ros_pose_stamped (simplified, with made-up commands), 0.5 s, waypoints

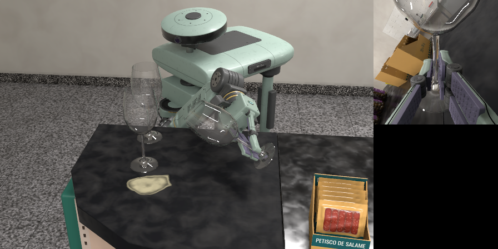R 527 714 1372, 44 86 -25, 45 -46 -77, 7. Camera 1208 1377 1955, -53 -70 -48, -79 61 -2
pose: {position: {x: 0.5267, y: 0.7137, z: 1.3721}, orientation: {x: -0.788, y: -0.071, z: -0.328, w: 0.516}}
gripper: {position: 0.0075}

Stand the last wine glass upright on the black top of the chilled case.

pose: {position: {x: 0.5215, y: 0.6893, z: 1.3614}, orientation: {x: -0.761, y: -0.201, z: -0.436, w: 0.436}}
gripper: {position: 0.0000}
